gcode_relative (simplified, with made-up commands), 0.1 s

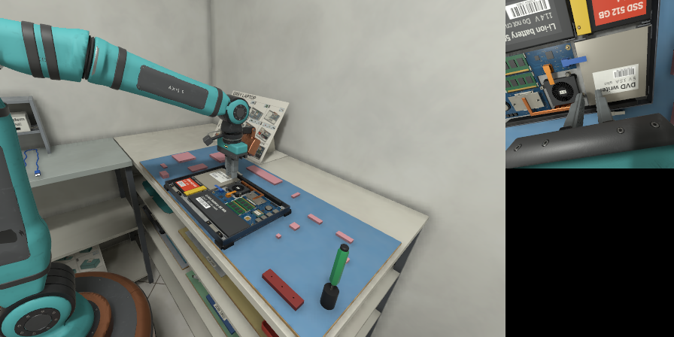R 630 65 61, 0 0 -100, -22 97 0, 21. Camera 328 -593 431, 46 78 -43, 87 -49 5

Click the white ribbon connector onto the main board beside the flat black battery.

G91 G1 X5.5 Y4.4 Z-0.3 A0.0 B0.1 C-10.2 S20.6
